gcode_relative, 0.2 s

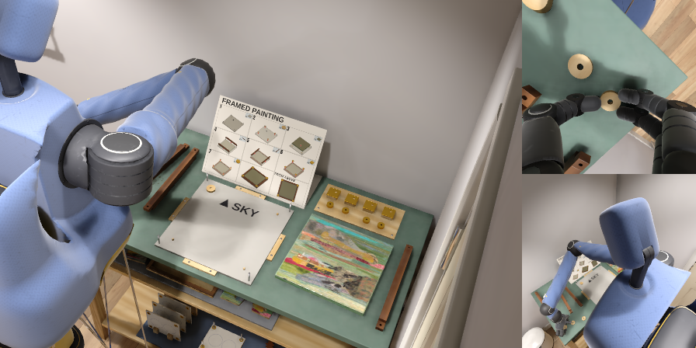R 442 233 5, 0 0 -100, -56 83 0, 23, tips 0 -23 158, 15 23 159, -15 23 159. Base. Camera -647 -852 1571, 66 27 -70, 42 -91 5

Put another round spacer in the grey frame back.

G91 G1 X0.0 Y0.0 Z0.0 A0.0 B0.0 C0.0 S7.3
M100 (thumb) 0.0 3.9 -2.4
M100 (index) 0.0 -3.4 -1.4
M100 (middle) 0.0 -3.4 -1.4
